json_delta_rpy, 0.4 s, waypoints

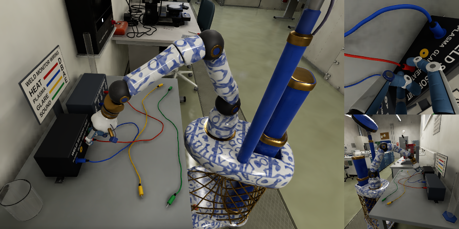R 532 357 61, 44 16 -88, 83 30 47, 32, tips 0 28 100, 21 9 145, -20 9 145. Base. Camera 131 776 650, 19 -74 -65, -95 -30 7

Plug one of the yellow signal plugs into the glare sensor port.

{"arm": {"position": {"x": -1.9, "y": -0.6, "z": 2.0}, "grip": 0.24, "thumb": {"thumb_x": 0.0, "thumb_y": 0.6, "thumb_z": 1.6}, "index": {"index_x": 0.2, "index_y": 2.1, "index_z": 0.9}, "middle": {"middle_x": 0.4, "middle_y": 2.5, "middle_z": 1.1}}, "base": {"forward": 0.1, "left": 0.0, "turn_left": 0.0}}
